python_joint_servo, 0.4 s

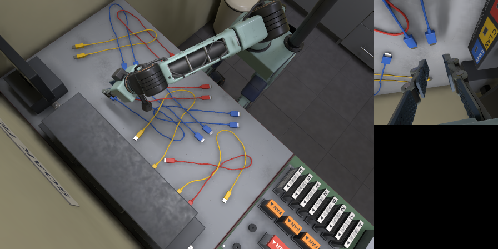R joints -23 44 -45 70 -3 61 69, 656 -175 906, 14 -56 -82, 97 24 0, 30. Torso joints 164. Base. Camera 851 229 1786, -31 -15 -94, -69 71 12
arm.servo_j([-0.405, 0.764, -0.782, 1.224, -0.061, 1.065, 1.205])
arm.gripper.move(0.030)
torso.move(0.164)
base.move(0.000, 0.000, 0.000)

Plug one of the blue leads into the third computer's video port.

arm.servo_j([-0.408, 0.825, -0.782, 1.248, -0.043, 1.021, 1.280])
